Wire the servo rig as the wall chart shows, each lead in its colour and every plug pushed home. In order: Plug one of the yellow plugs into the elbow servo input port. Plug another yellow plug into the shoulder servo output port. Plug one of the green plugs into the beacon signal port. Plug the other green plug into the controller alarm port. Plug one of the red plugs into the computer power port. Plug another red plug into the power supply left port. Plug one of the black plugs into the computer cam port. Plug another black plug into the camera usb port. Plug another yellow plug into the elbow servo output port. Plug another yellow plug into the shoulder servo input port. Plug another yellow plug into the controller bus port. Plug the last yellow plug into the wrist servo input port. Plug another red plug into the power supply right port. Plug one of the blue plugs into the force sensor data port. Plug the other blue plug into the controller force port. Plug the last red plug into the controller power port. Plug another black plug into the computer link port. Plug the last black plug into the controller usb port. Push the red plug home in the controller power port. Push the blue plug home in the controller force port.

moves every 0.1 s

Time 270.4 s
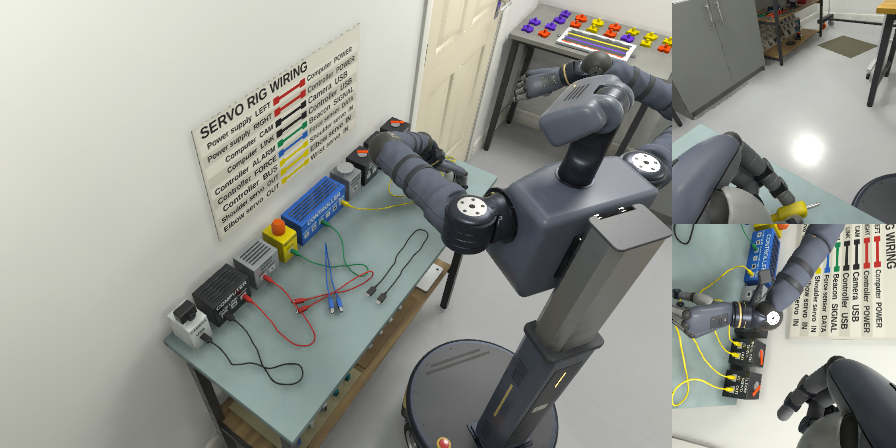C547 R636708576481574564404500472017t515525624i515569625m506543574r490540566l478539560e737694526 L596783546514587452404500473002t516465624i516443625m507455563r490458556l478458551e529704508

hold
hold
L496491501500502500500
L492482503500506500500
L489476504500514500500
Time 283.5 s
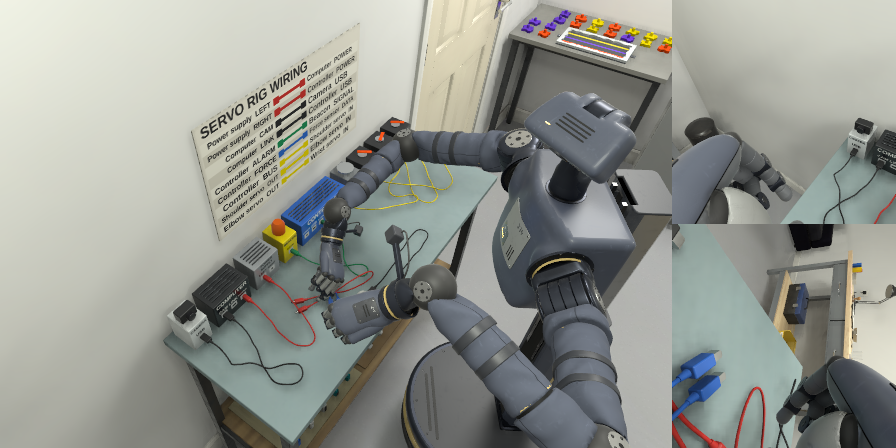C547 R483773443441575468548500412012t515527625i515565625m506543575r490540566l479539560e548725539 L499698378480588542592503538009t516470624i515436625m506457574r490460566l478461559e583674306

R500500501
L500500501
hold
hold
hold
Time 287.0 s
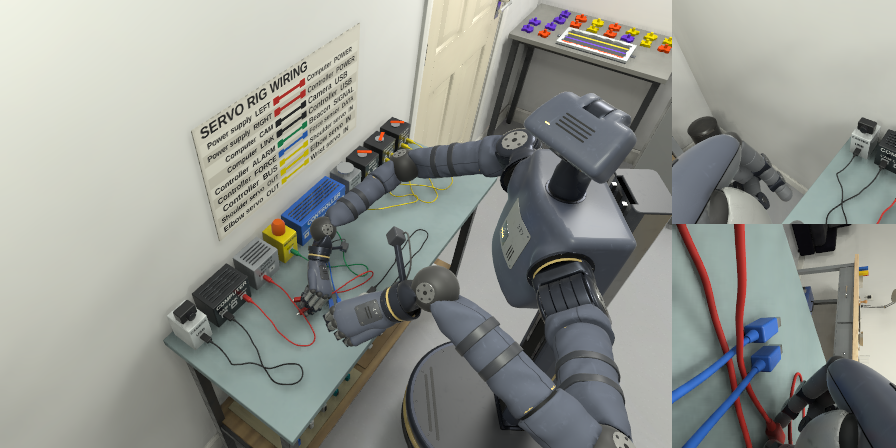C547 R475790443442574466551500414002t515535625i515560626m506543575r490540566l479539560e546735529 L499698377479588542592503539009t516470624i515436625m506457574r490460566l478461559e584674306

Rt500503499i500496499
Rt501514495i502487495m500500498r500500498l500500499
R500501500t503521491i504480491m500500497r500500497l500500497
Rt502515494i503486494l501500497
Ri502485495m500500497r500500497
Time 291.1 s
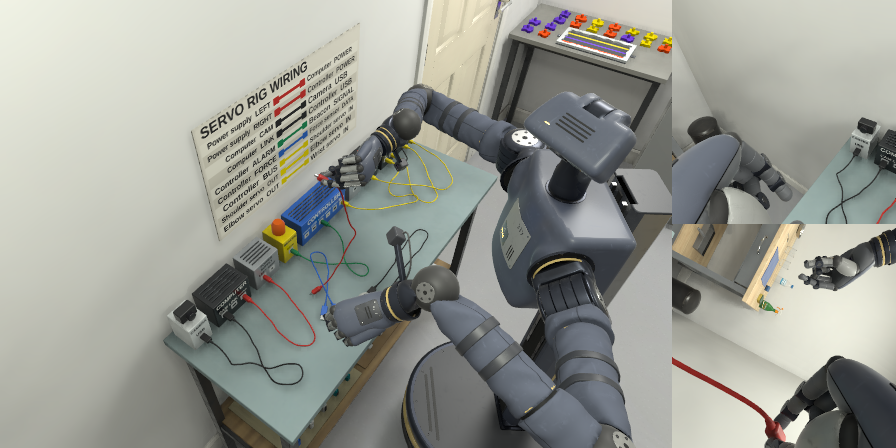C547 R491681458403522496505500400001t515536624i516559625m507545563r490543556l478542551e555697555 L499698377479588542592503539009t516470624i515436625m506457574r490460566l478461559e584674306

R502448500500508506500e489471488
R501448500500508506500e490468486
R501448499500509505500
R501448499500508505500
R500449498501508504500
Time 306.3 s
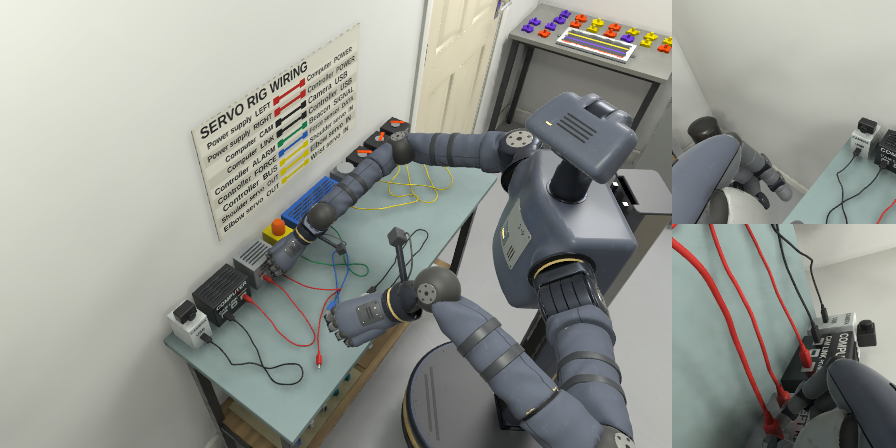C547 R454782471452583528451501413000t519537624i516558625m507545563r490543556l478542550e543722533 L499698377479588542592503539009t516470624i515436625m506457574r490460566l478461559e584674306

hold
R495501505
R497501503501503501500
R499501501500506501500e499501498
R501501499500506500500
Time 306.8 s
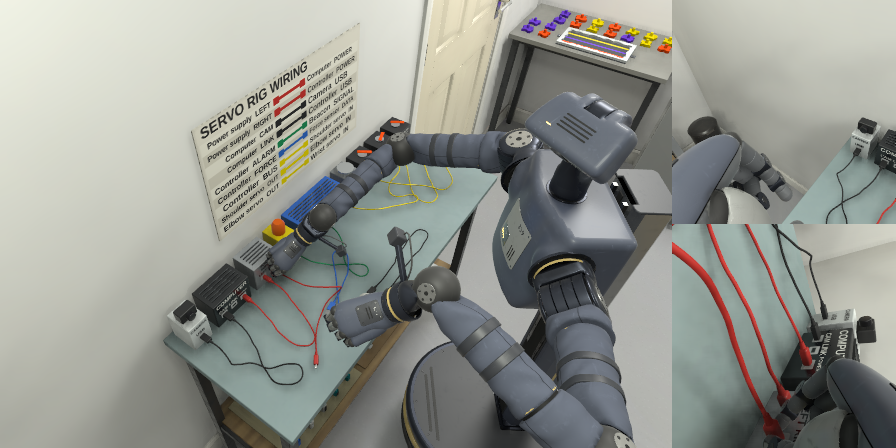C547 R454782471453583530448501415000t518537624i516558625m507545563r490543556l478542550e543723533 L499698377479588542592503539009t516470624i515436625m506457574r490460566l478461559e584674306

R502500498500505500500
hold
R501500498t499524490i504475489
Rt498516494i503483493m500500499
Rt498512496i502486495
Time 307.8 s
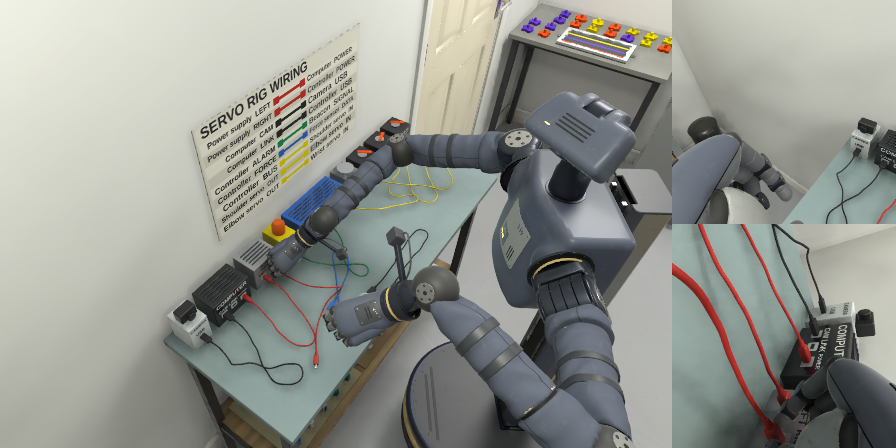C547 R454782471454583532444501417003t515534625i517560626m507545563r490543556l478542550e542723532 L499698377479588542592503539009t516470624i515436625m506457574r490460566l478461559e584674306

R503495498t500497500i500504500
R509486495t500497499 L500500501
R513477493500500501500i500501500
R516472491500498503500t500497500i499500500m500499504r500499502l500499501
R516475492498495507500i499500500m500499506r500498506l501498505
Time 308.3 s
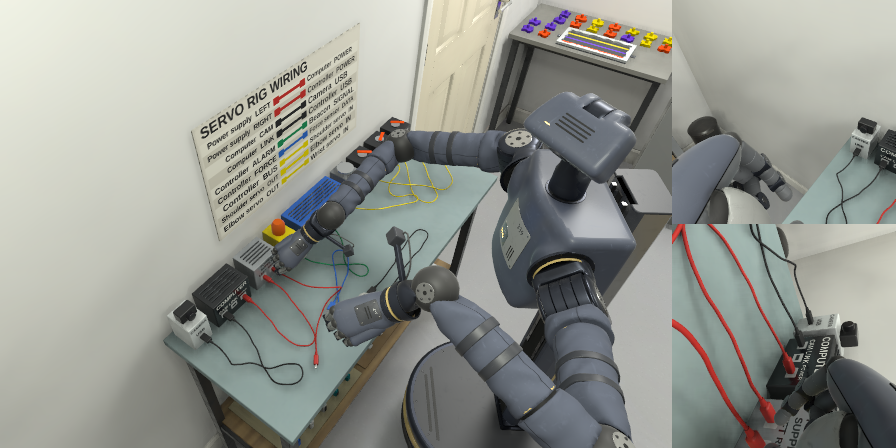C547 R459773467452582531445499416008t515531624i517563625m507545564r490543556l478542551e543721535 L499698377479588542592503539009t516470624i515436625m506457574r490460566l478461559e584674306

R513481494495491514500i499501500m500500506r500498504l501497505
R512487496494487519500m500498504r500499507l501498506
R514489496494483521500m500498504r500499505l500500503
R516490495495480521500m500499504r500499505l500500503
R516492494496478520500r500500502
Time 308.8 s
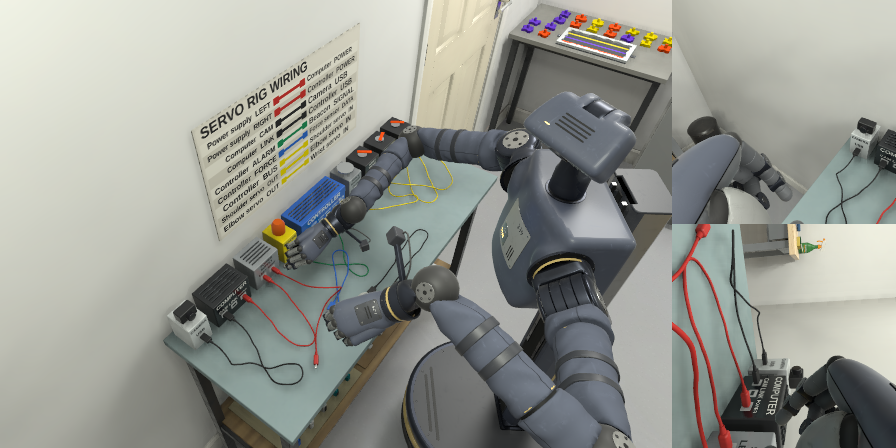C547 R466764463422562506473476407009t515529624i516564625m507542572r490540565l479540558e555727547 L499698377480588542592503538009t516470624i515436625m506457574r490460566l478461559e584674306

R517494493497476519500r500500501l500500502
R517497493498475518500m499501501l500500501
R516498493499474516500m499501501
R516500493501474514500
R516500492503473512500
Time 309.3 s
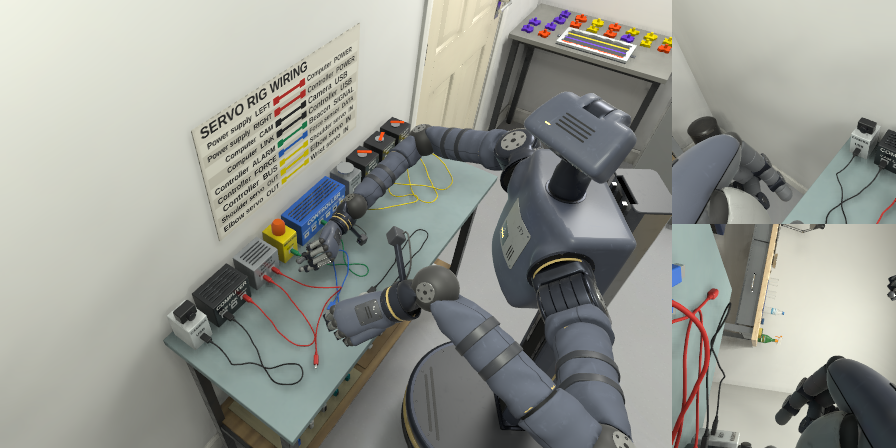C547 R475760458413535465527474407010t515529624i516564626m506543574r490540566l478539559e562729553 L499698377479588542592503539009t516470624i515436625m506457574r490460566l478461559e584674306

R516501492505472510500
R515501491506472508500
R514502491508472506500
R513503491510472505500
R513504491512472503500
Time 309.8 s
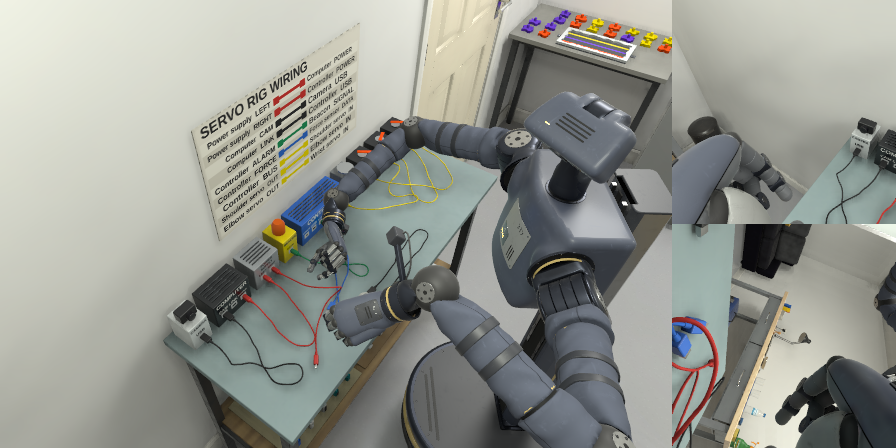C547 R484761451437530428573492433010t515529624i516564626m506543574r490540566l478539559e553720548 L499698377479588542592503539009t516470624i515436625m506457574r490460566l478461559e584674306

R513505491514472501500
R511506490515473500500
R510508490517474499500
R509511490519475497500
R507512490519476496500
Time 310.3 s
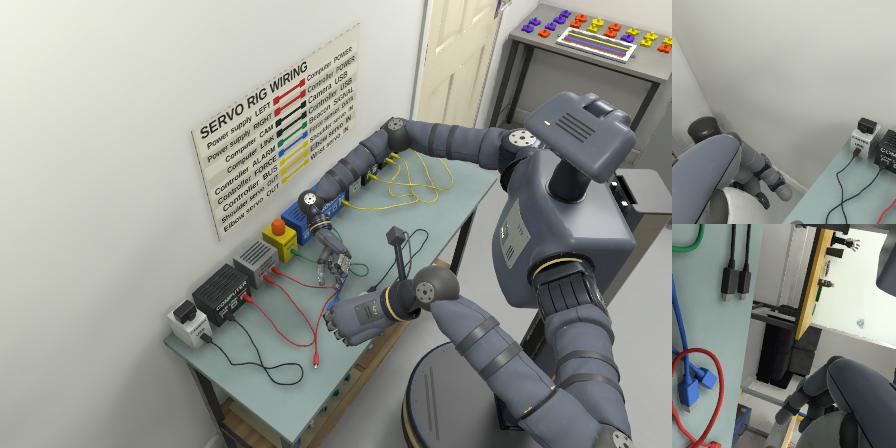C547 R493766446478554418597504477010t515529624i516564626m506543574r490540566l478539559e538710531 L499698377479588542592503539009t516470624i515436625m506457574r490460566l478461559e584674306

R505513491519479496500
R505514492517483496500
R506515493513488497500
R507518493508494498500
R508519494503498499500
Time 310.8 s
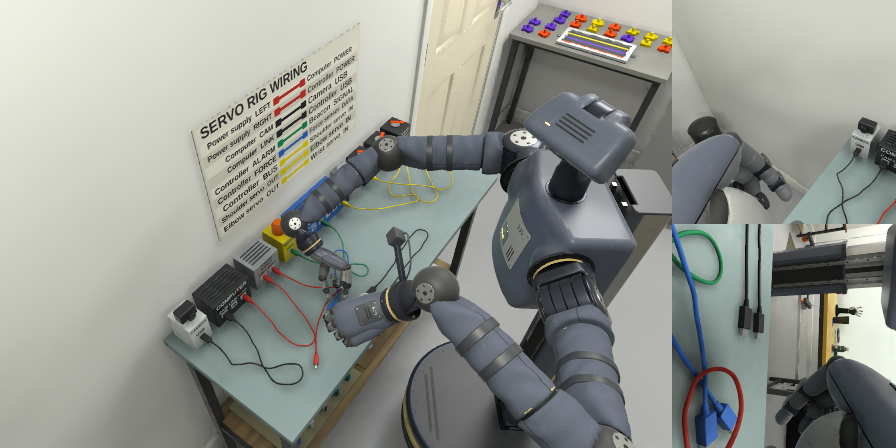C547 R497776443503574433600500505010t515529624i516564626m506543574r490540566l478539559e531710510 L499698377479588542592503539009t516470624i515436625m506457574r490460566l478461559e584674306

R507514496
R503507499
hold
hold
hold
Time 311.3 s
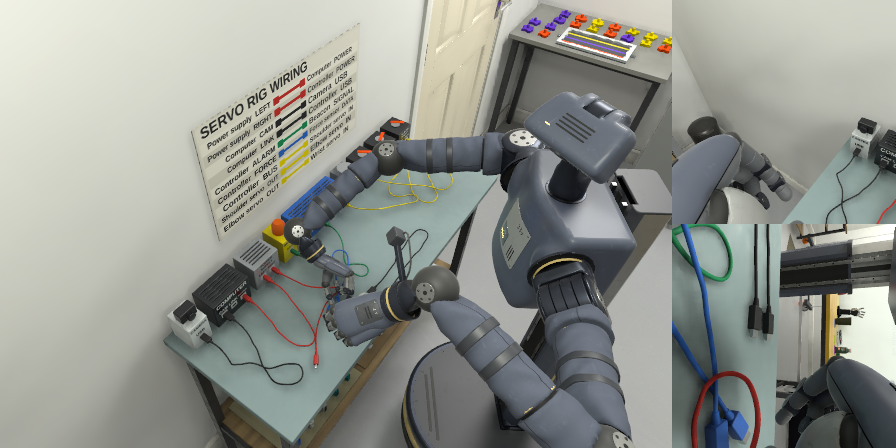C547 R499779442504574433600500505010t515529624i516564626m506543574r490540566l478539559e531712509 L499698377479588542592503539009t516470624i515436625m506457574r490460566l478461559e584674306

R502506502500499500500t500497500i499503500
R504512504
R505513504500499500500
R504511503
R502513502i500501500
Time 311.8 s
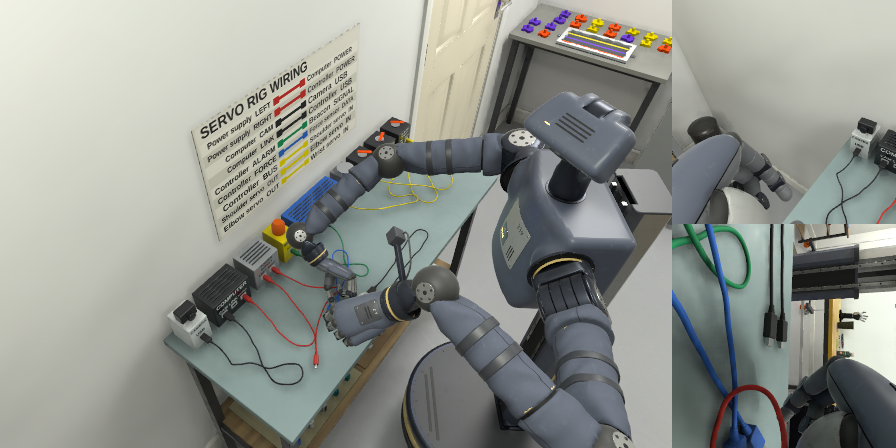C547 R501785443505574433600500507014t515526624i515567626m506544574r490540566l478539559e532715510 L499698377479588542592503539009t516470624i515436625m506457574r490460566l478461559e584674306

R500514501
R498509500
R497504499
R497502499
R497502500
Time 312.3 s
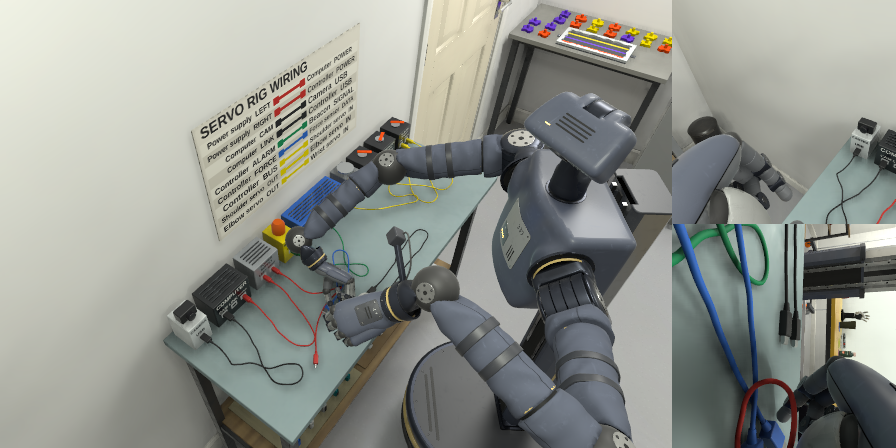C547 R500789443505574433600500507014t514526624i515567626m506544574r490540566l478539559e532718507 L499698377479588542592503539009t516470624i515436625m506457574r490460566l478461559e584674306

R497503501
R498503500t501499500
hold
hold
hold
Rt501504500i500495500
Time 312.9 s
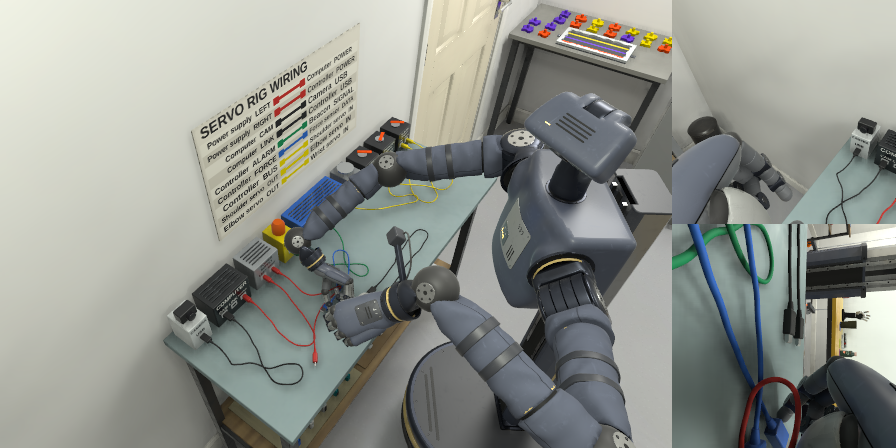C547 R499790443505574433600500507014t514526624i515567626m506544574r490540566l478539559e532718505 L499698377479588542592503539009t516470624i515436625m506457574r490460566l478461559e584674306

hold
Rt501504500i500494500
Rt500504500i500494500
Ri501494500
Rt500504500i501493499
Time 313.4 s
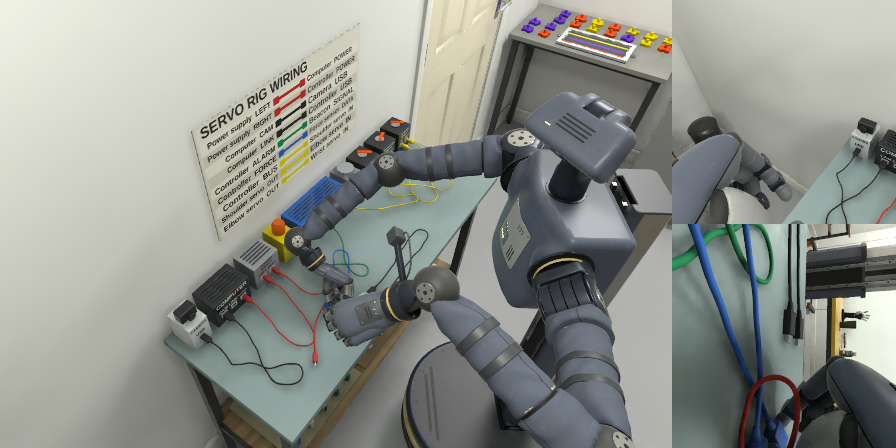C547 R499790443505574433600500507006t515532624i515561626m506543574r490540566l478539559e532719505 L499698377479588542592503539009t516470624i515436625m506457574r490460566l478461559e584674306

Rt500501500i500496499
Rt501513496i502485495m500500499r500500499l501500499
Rt502522492i504476490m500500497r500500497l501500497
Rt502515495i503483494
Rt502515495i503482493m500500497r500500497
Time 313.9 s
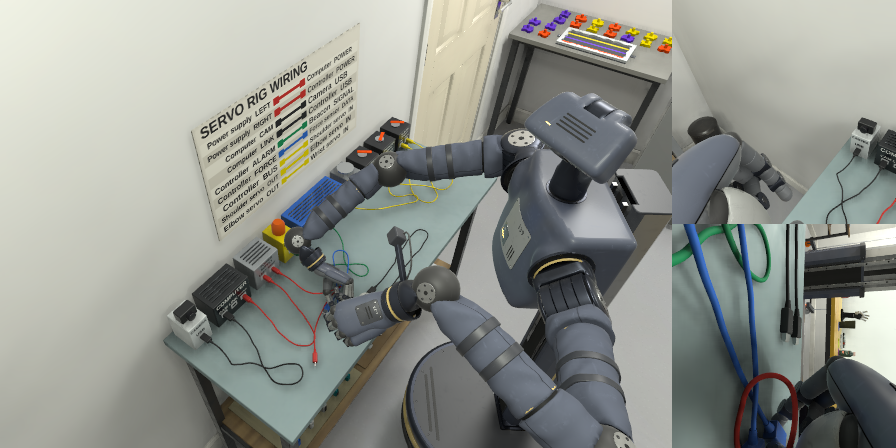C547 R499789443505574433600500507003t514533624i518558626m506544571r490540563l479539557e532718505 L499698377479588542592503539009t516470624i515436625m506457574r490460566l478461559e584674306

R499503502t503518494i501479492m500500497r500500497l500500498
Rt503521492i502477490m500500497l501500498
Rt504524491i502474488m500500497r500500497l501501498
Rt505527489i500471485m501500497r500500497l500501498
Rt506529487i501469483m501500497l500500498
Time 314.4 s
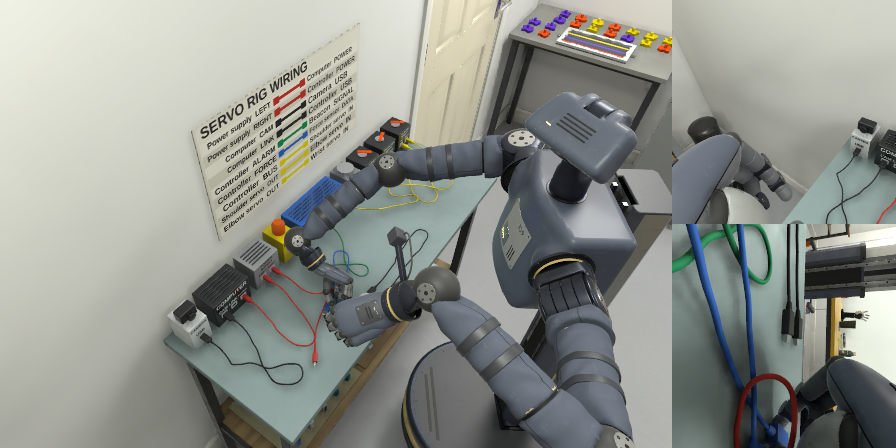C547 R499790443505574433600500507002t511534624i516557626m506544567r490540559l479540553e532719505 L499698377479588542592503539009t516470624i515436625m506457574r490460566l478461559e584674306

R499500500t507530487m500500497r500501497l500500498
R500496500m500500497l500501498
R500490500t507527489i505471486m500501498
R500483500t506520493i503479491m500501498r499501499
R500484500t506515496i502484494l500501499
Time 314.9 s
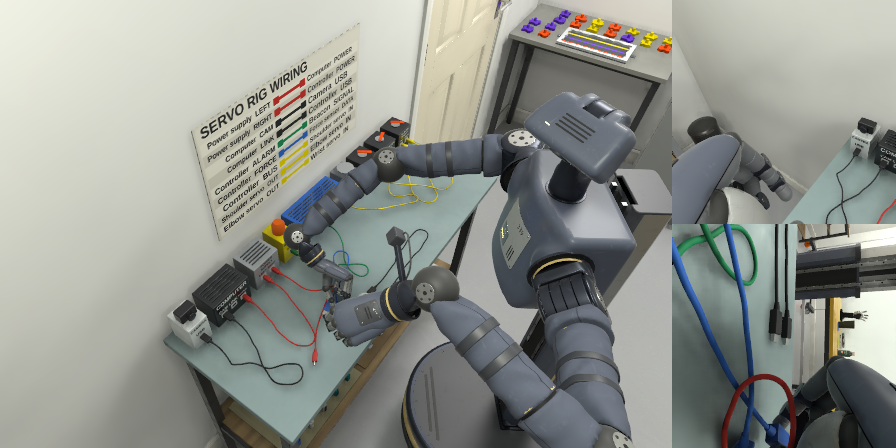C547 R499785443505574433600500507003t511533624i516558626m507545563r490541557l478541551e532716507 L499698377480588542592503539009t516470624i515436625m506457574r490460566l478461559e584674306

Rr500501499
Rr500502499
hold
hold
hold
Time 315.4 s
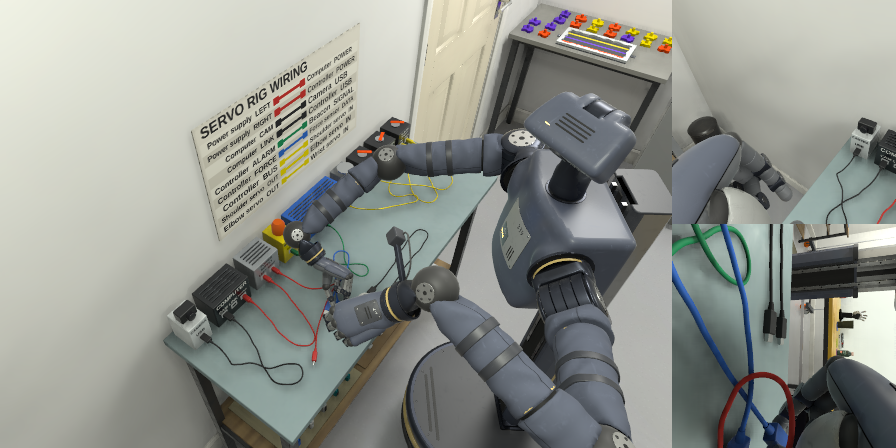C547 R499784443505574433600500507004t513532625i517558626m507545563r490543556l478542551e532715508 L499698377479588542592503539009t516470624i515436625m506457574r490460566l478461559e584674306

hold
hold
hold
hold
R500487500
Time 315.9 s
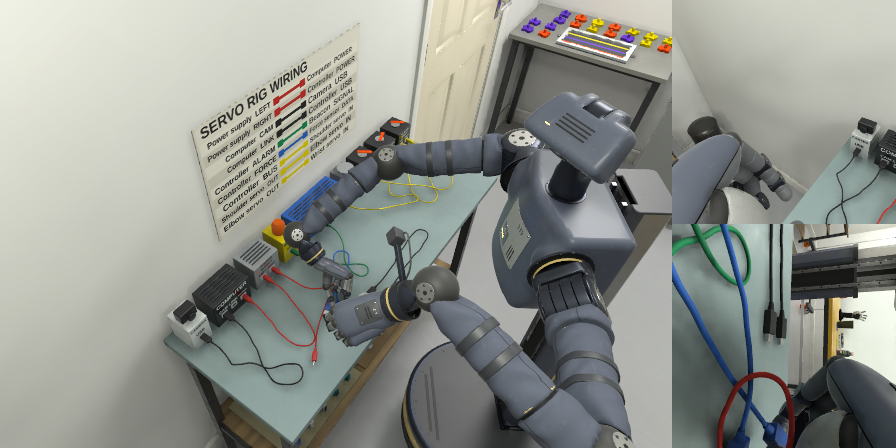C547 R499783443505574433600500507004t513532625i517558626m507545563r490543556l478542551e532715508 L499698377480588542592503539009t516470624i515436625m506457574r490460566l478461559e584674306

R500473501e498481509
R500462504495501500500e500479519
R501456507489502499500t503518494i502482493e504481527
R501452510484503499500t504521493i503479492e508487533
R500451511482503499500t504524491i504476490e511491533
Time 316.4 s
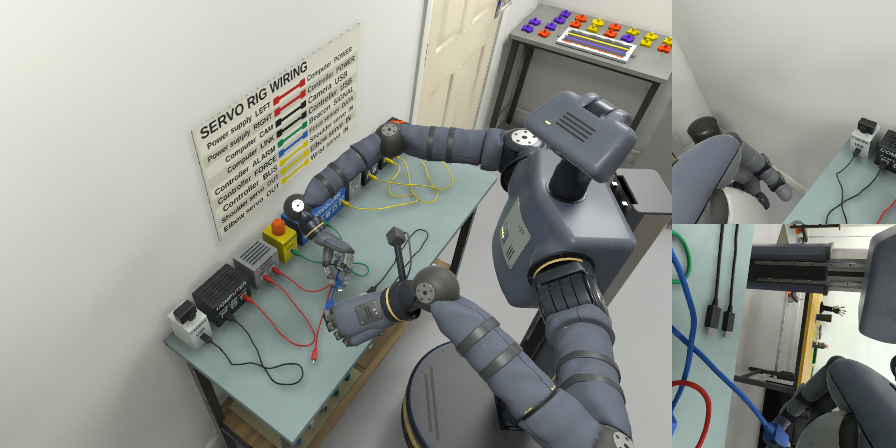C547 R499760446502561421600500503004t513532624i516557626m507545563r490543556l478542551e533705520 L499698377480588542592503539009t516470624i515436625m506457574r490460566l478461559e584674306

R501452512481503499500t504527490i505473488
R501451511481503500500t505530488i505471486
R501450510482503500500t506532486i505468483
R501451510483503500500
R500451510483503500500
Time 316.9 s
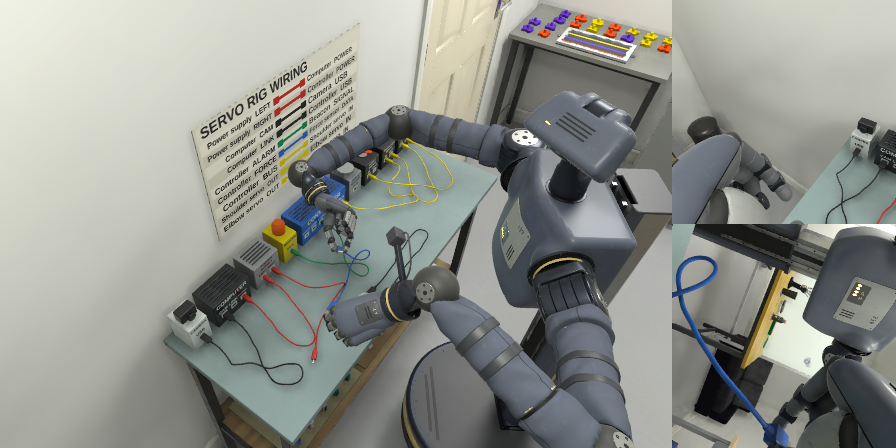C547 R499731451497531405600500497003t512533624i516557626m507545562r490543556l478542551e540702536 L499698377479588542592503539009t516470624i515436625m506457574r490460566l478461559e584674306

R500451510484504500500e512494519
R501451508485504500500e510493516
R501450507485503501500e509495513
R501451506486503501500e509494512
R501451505487504501500t507529488i506471486e507493510
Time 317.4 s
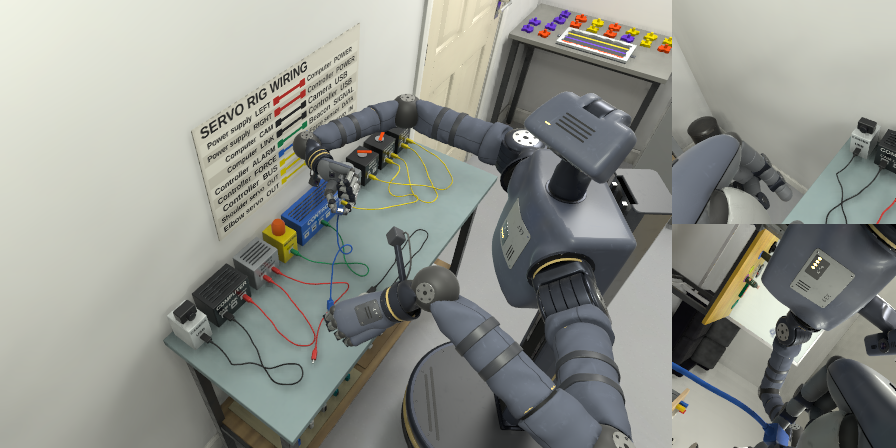C547 R499703455489504401599500489003t512533624i516557626m507545562r490543556l478542551e545699544 L499698377480588542592503539009t516470624i515436625m506457574r490460566l478461559e584674306

R501449504487504502500t507526490i505474488e506493509
R501449504488503502500t505519494i503481492e505493506
R501450502490503501500t505516495i503484494e504491504
R500449501490504501500t504516495e503489503
R500449500491504502500
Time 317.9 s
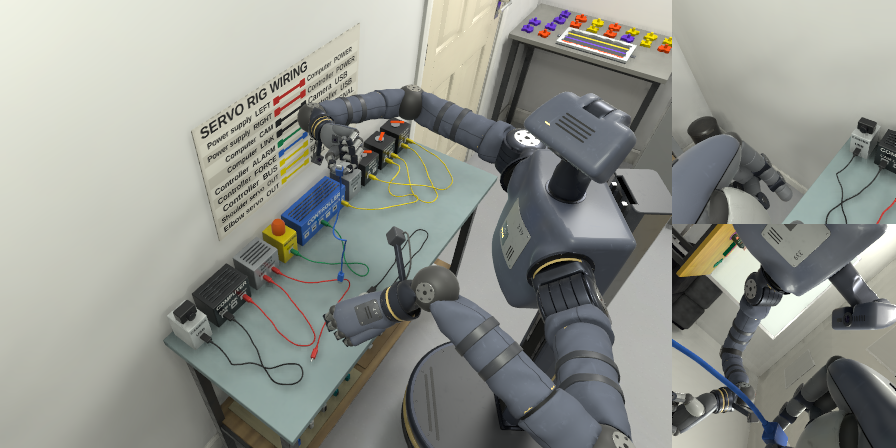C547 R499673456483484403598500482004t514532625i516557626m507545562r490543556l478542551e548694547 L499698377480588542592503539009t516470624i515436625m506457574r490460566l478461559e584674306

R501449500493503502500
R501449500494503501500
R501452500495504501500
R501461500496503501500
R500471500498502500500e500486497
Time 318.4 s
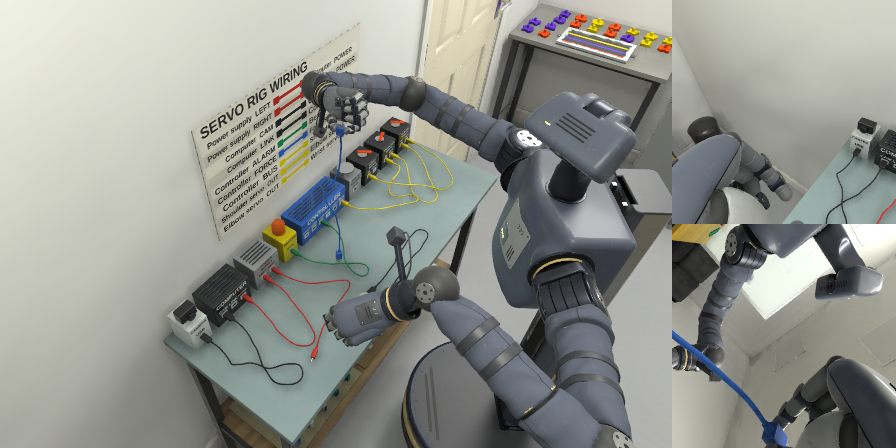C547 R499648456478475406597500477004t514532625i517557626m507545562r490543556l478542551e547686546 L499698377479588542592503539009t516470624i515436625m506457574r490460566l478461559e584674306

R500485500
R500496500499501500500
Rt501516495
hold
hold
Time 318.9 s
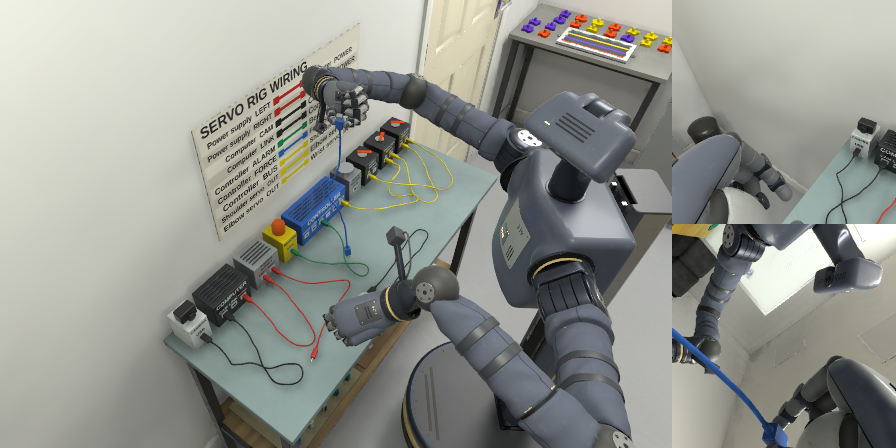C547 R499646457477474406597500476004t513532625i517557626m507545562r490543556l478542551e548684546 L499698377480588542592503539009t516470624i515436625m506457574r490460566l478461559e584674306

hold
hold
hold
hold
hold
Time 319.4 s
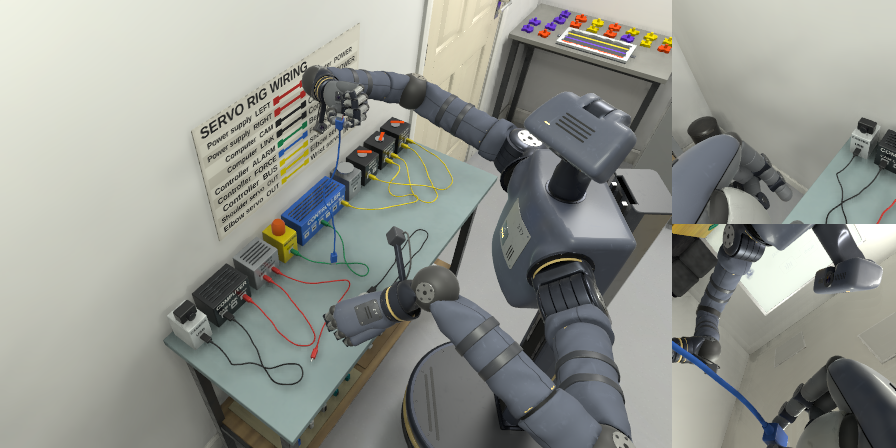C547 R499646457477474406597500476004t513532625i517557626m507545562r490543556l478542551e548684546 L499698377479588542592503539009t516470624i515436625m506457574r490460566l478461559e584674306

hold
hold
hold
hold
hold
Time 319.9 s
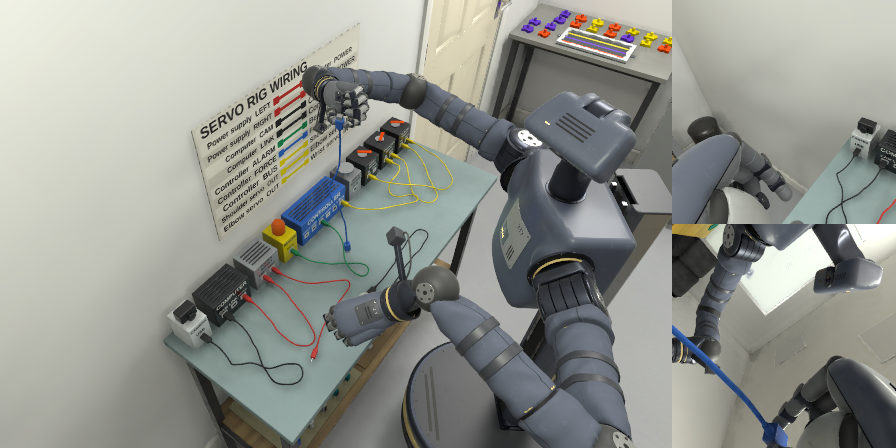C547 R499646457477474406597500476004t513532625i517557626m507545562r490543556l478542551e548684546 L499698377479588542592503539009t516470624i515436625m506457574r490460566l478461559e584674306

hold
hold
hold
hold
hold
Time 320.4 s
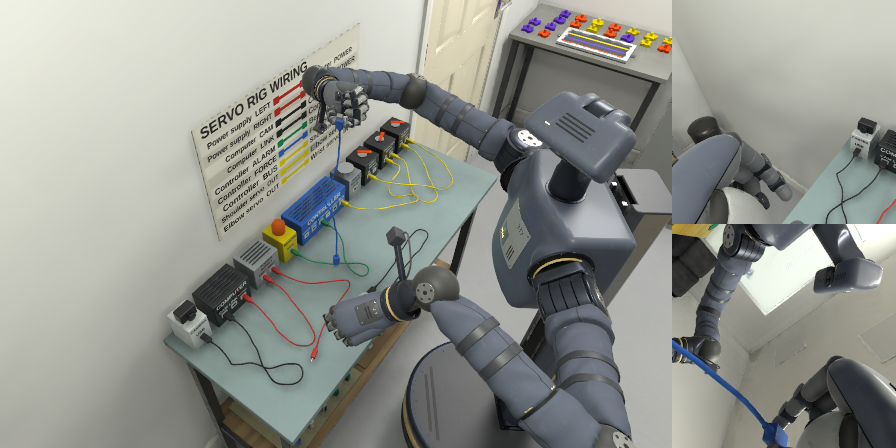C547 R499646457477474406597500476004t513532625i517557626m507545562r490543556l478542551e548684546 L499698377479588542592503539009t516470624i515436625m506457574r490460566l478461559e584674306

hold
hold
hold
hold
Rt503516495
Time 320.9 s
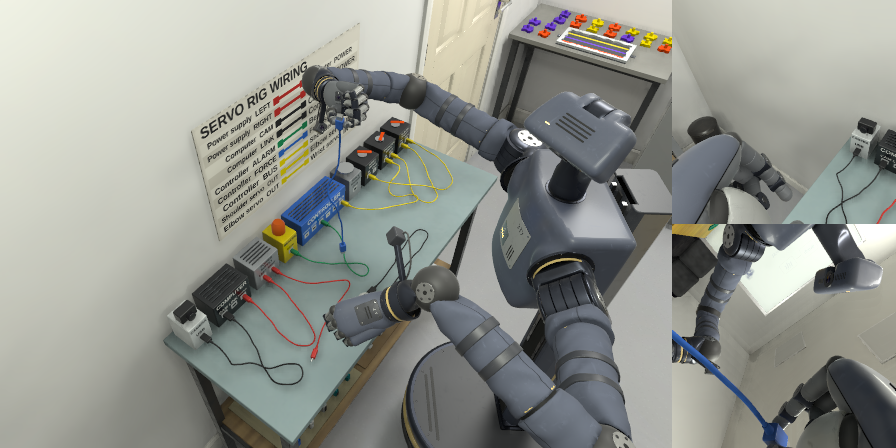C547 R499646456477474406597500476004t513532625i517557626m507545562r490543556l478542551e548684546 L499698377479588542592503539009t516470624i515436625m506457574r490460566l478461559e584674306

hold
hold
hold
hold
hold
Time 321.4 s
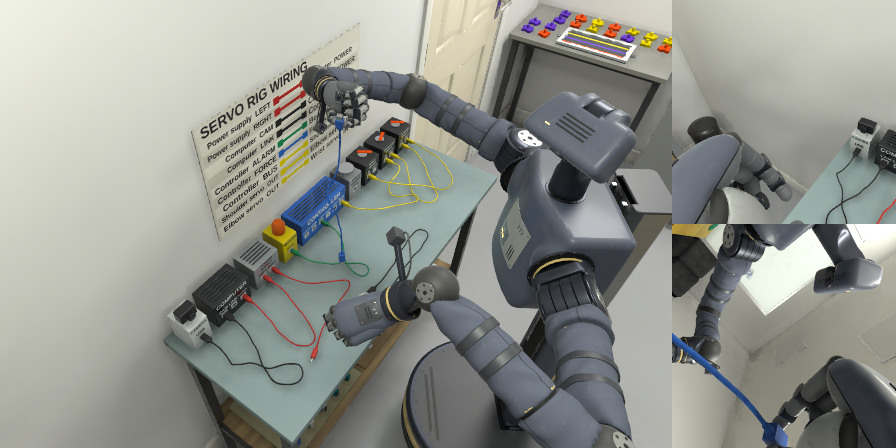C547 R499646456477474406597500476004t513532625i517557626m507545562r490543556l478542551e548684546 L499698377479588542592503539009t516470624i515436625m506457574r490460566l478461559e584674306

hold
hold
hold
hold
hold
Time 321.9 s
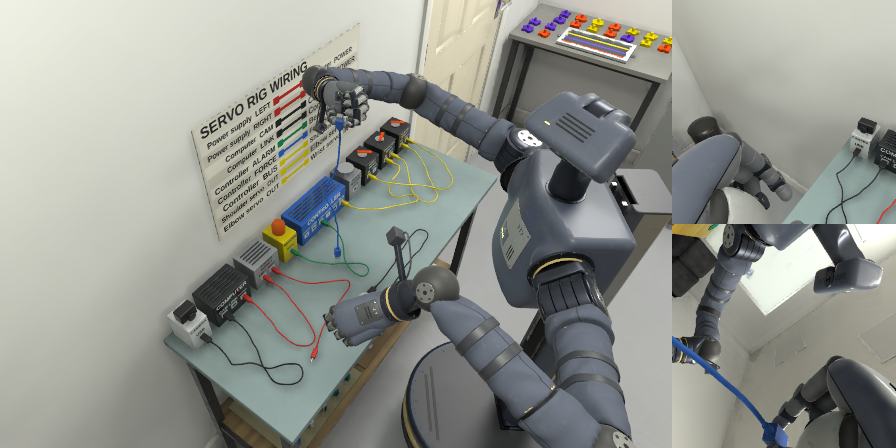C547 R499646457477474406597500476004t513532625i517557626m507545562r490543556l478542551e548684546 L499698377479588542592503539009t516470624i515436625m506457574r490460566l478461559e584674306

hold
hold
hold
hold
hold
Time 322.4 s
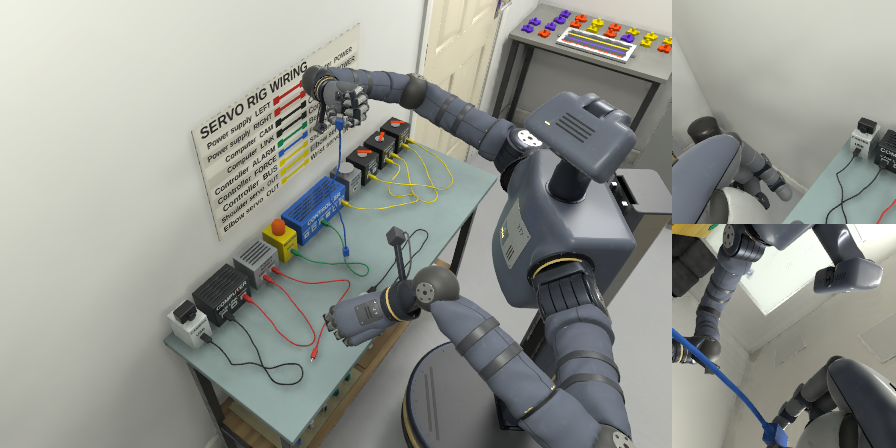C547 R499646457477474406597500476004t513532625i517557626m507545562r490543556l478542551e548684546 L499698377479588542592503539009t516470624i515436625m506457574r490460566l478461559e584674306

hold
hold
hold
hold
hold
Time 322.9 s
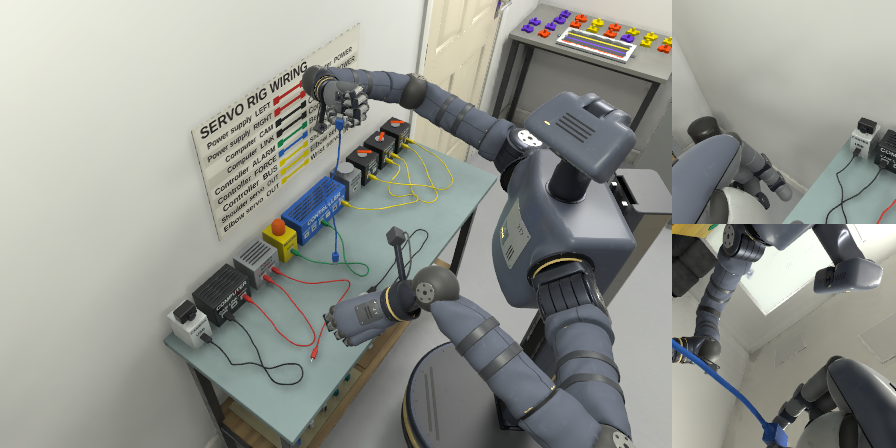C547 R499646457477474406597500476004t513532625i517557626m507545562r490543556l478542551e548684546 L499698377479588542592503539009t516470624i515436625m506457574r490460566l478461559e584674306

hold
hold
hold
hold
hold
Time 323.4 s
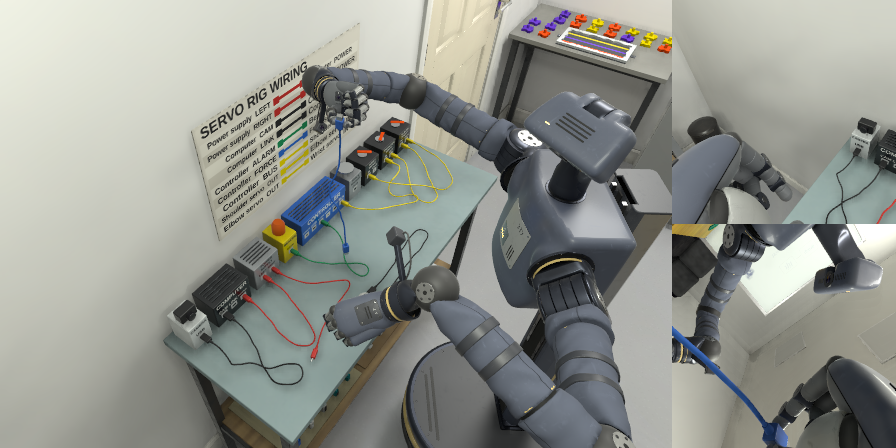C547 R499646457477474406597500476004t513532625i517557626m507545562r490543556l478542551e548684546 L499698377479588542592503539009t516470624i515436625m506457574r490460566l478461559e584674306

hold
hold
hold
hold
hold
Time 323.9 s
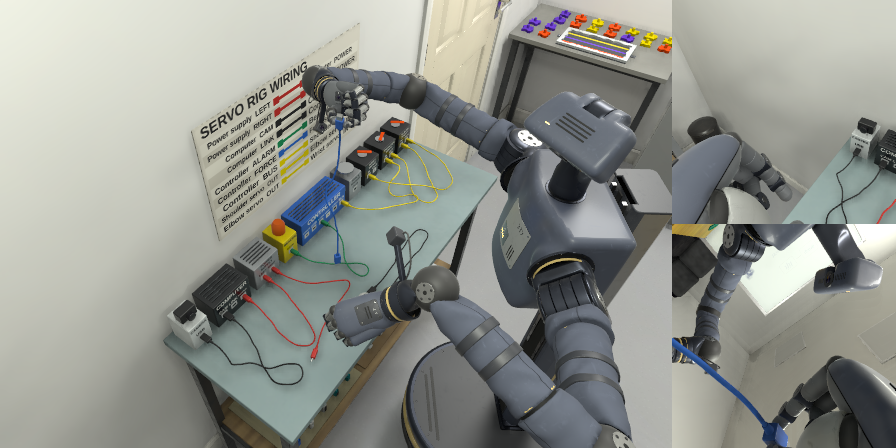C547 R499646457477474406597500476004t513532625i517557626m507545562r490543556l478542551e548684546 L499698377479588542592503539009t516470624i515436625m506457574r490460566l478461559e584674306

hold
hold
hold
hold
hold
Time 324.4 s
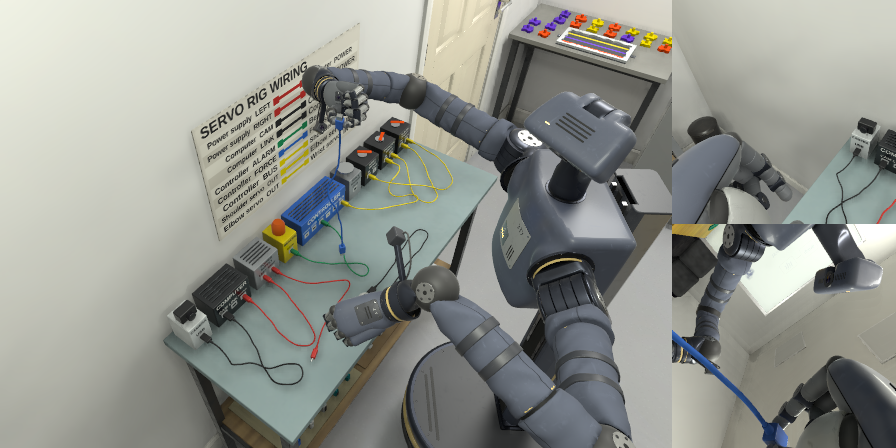C547 R499646457477474406597500476004t513532625i517557626m507545562r490543556l478542551e548684546 L499698377479588542592503539009t516470624i515436625m506457574r490460566l478461559e584674306

hold
R505509510501505500500
R511519521502511500500
R516526532502516499500t504518495i502482493
R518531538503519498500
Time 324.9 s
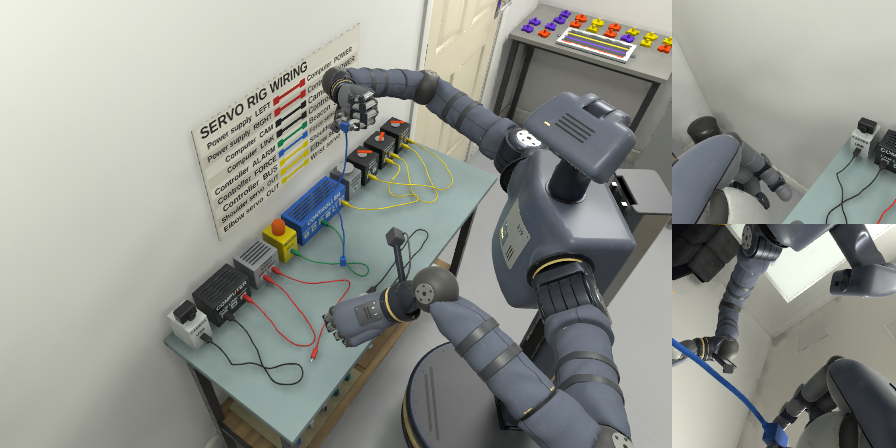C547 R503655467459477412591500458004t513532625i516557626m507545562r490543556l478542551e559688558 L499698377480588542592503538009t516470624i515436625m506457574r490460566l478461559e584674306

R519533538505520498500t505521493i504479491
R518534535506520497500t504524491i504476489
R517535533506520496500t504527489i505473487
R516536532506520495500t504530487i506471485
R515538531506520494500t505532486i505468483
